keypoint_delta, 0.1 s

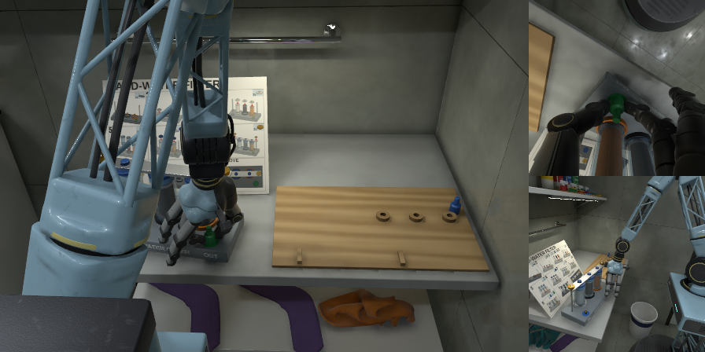R -140 721 800, -8 98 19, -92 0 -40, 17, tips 0 -22 175, 30 95 176, 0 19 177, -30 95 176. Base. Camera 780, -2 58 82, 100 3 0

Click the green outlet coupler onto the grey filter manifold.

R499501501487500493514500505t500524490i500500500m500463482r500500500 B500500500
